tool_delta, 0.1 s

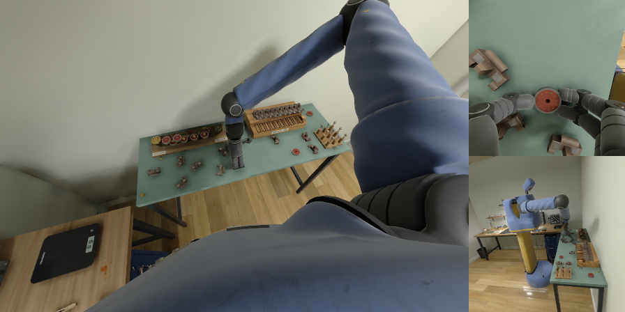R 1 732 443, 0 100 0, 28 0 -96, 38, tips 0 -31 158, 15 29 160, -15 29 160. Base. Head -16 57. Camera 1534, 0 84 54, 100 0 0

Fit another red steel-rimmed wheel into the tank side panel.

R500499501500500500483t500506498i500495499m500496499 B500500500
